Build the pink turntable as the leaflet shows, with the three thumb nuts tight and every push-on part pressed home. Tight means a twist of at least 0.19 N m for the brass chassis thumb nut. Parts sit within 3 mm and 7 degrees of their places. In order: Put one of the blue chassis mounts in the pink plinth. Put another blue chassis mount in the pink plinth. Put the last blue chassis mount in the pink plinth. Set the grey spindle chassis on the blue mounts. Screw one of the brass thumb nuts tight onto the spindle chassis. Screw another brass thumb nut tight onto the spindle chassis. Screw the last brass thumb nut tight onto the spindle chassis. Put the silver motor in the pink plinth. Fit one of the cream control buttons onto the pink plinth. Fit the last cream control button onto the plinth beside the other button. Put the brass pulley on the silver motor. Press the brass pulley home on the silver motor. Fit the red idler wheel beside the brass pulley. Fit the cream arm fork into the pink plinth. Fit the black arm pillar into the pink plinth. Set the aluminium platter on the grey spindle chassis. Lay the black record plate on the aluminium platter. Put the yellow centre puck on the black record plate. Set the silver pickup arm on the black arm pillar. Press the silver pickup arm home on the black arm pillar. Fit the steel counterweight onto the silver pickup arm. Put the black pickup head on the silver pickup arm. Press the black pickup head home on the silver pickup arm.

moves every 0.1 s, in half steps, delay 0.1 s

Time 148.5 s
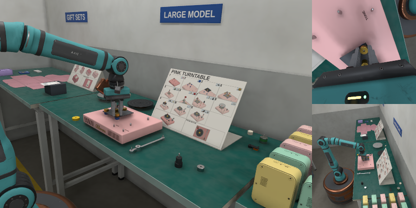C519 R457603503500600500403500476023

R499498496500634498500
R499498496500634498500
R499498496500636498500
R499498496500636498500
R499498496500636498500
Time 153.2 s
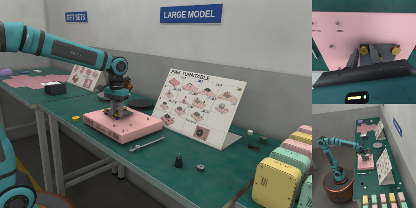C519 R457603503500600500405500532033

R500498498500368500500
R500498498500366500500
R498498498500366500500
R498498498500368502500
R498498498500368500500
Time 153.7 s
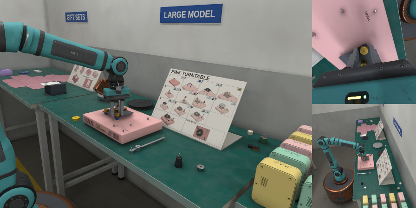C519 R457603503500600500425500434033

R498496500500368500500
R498496500500366500500
R498498500498374500500
R500498498498414500500
R500498498500458500500
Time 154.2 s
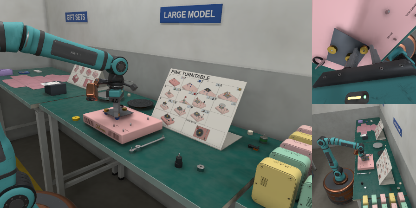C519 R457603503500600500511500401033

hold
R498498498500500500467
hold
hold
hold
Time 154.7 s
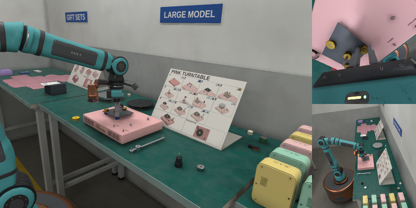C519 R457603503500600500516500401022

R498498498500508500500
R498498498500546500500
R498498498500590500500
R498498498500622500500
R498498498500630500500
R498498498500632500500
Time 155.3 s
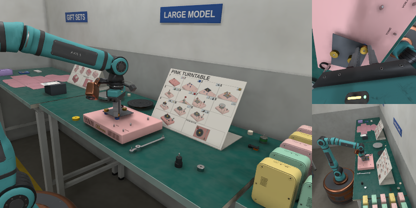C519 R457603503500600500461500408022

R498498498500632500500
R498498498500634500500
R500498498500634500500
R500498498500634500500
R500498498500632500500
